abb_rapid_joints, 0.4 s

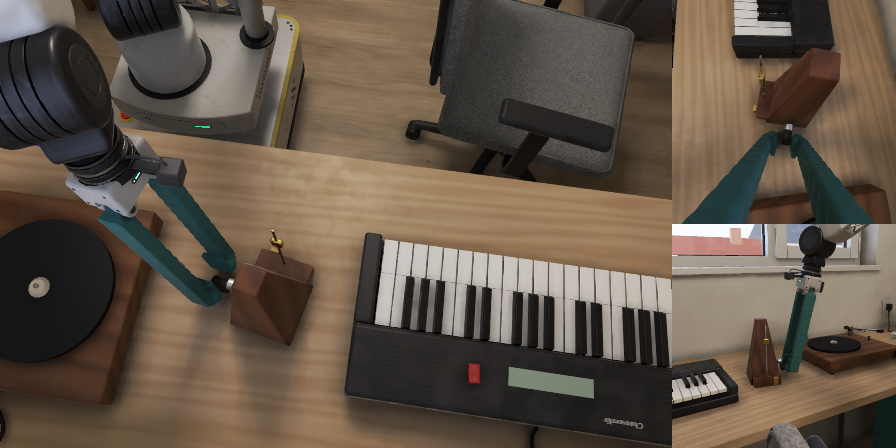R joints -25 5 116 8 48 -60, 638 311 48, 13 18 -98, 98 -19 10, 30. Torso joints 101. Camera 805 534 827, -34 -5 -94, -15 99 0
MoveAbsJ [-24.5,5.3,115.7,8.1,48.2,-59.6], vmax, fine, tool0;
g_MoveTo 29.5;
Set_torso [100.6];

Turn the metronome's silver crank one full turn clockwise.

MoveAbsJ [-23.0,7.6,113.4,11.5,53.7,-62.0], vmax, fine, tool0;
